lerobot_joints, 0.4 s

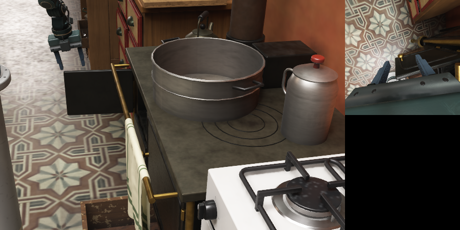R joints -25 73 71 8 28 -20, 561 223 695, 19 -5 -98, 63 -76 16, 68. Camera -604 -918 1387, 75 45 -49, 53 -85 3
{"j1.pos": -25.2, "j2.pos": 72.5, "j3.pos": 70.6, "j4.pos": 8.4, "j5.pos": 27.8, "j6.pos": -19.5, "grip.pos": 62}

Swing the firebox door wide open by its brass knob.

{"j1.pos": -21.8, "j2.pos": 59.4, "j3.pos": 88.6, "j4.pos": 0.9, "j5.pos": 8.3, "j6.pos": -20.0, "grip.pos": 62}
